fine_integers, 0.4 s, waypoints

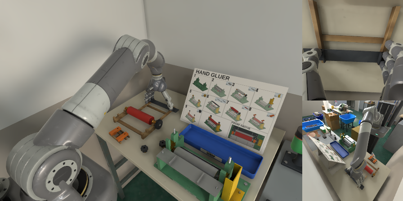R 751 190 887, 0 0 -100, 9 100 0, 152, tips 0 -90 176, 30 85 178, 0 87 178, -30 86 178. Base. Camera 16 -368 1518, 64 54 -55, 59 -80 -10
75052,18952,88746,1393,31372,61,15230,0,-8952,17571,3034,8515,17821,0,8662,17799,-3034,8647,17803,0,0,0

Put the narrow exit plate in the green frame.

75052,18952,89146,1394,31350,90,13378,0,-7036,18172,3034,7685,18143,0,7629,18095,-3034,7707,18094,-4,-3,-5
